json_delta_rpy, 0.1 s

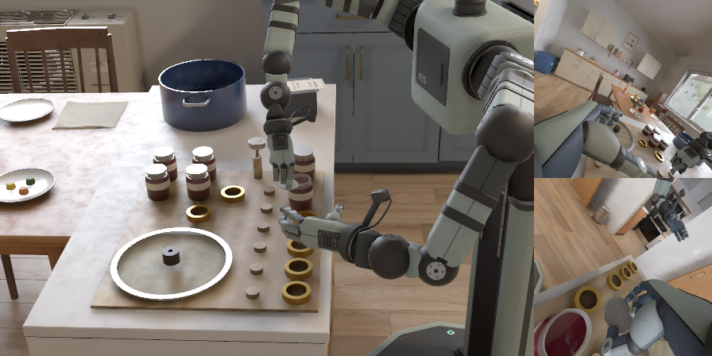R 425 -90 899, 0 -1 -100, 21 98 0, 28, tips 13 11 91, 13 68 91, 5 37 58, -9 35 51. L 483 267 1052, -17 -98 -14, -99 17 -1, 81, tips 13 10 103, 18 -89 104, 3 -89 105, -11 -90 102. Base. Camera 847 1395 1792, -21 -84 -49, -96 27 -5

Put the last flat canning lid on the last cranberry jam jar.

{"right": {"position": {"x": -13.6, "y": -13.6, "z": 1.0}, "grip": 0.16}, "left": {"position": {"x": -0.3, "y": -0.3, "z": 0.2}}}
